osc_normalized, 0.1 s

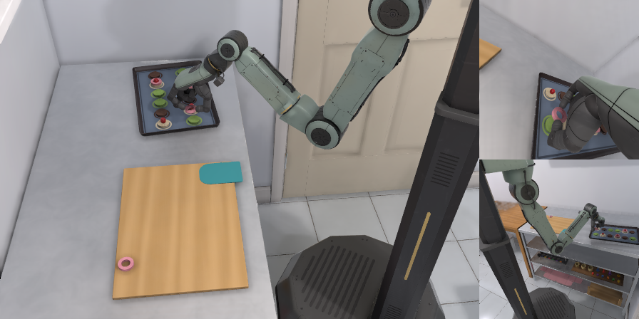R 615 55 847, 2 1 -100, 97 23 2, 17, tips 22 30 128, 23 80 131, 8 52 85, -13 49 76. Base. Camera -112 1126 1796, 35 -66 -67, -89 -46 0

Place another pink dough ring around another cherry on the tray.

[0.055, -0.079, -0.012, 0.000, 0.000, 0.000, 0.72, 0.000, 0.000, 0.000, 0.000, 0.000, 0.000, 0.000, 0.000, 0.000, 0.000, 0.000, 0.000, 0.000, 0.000, 0.000]
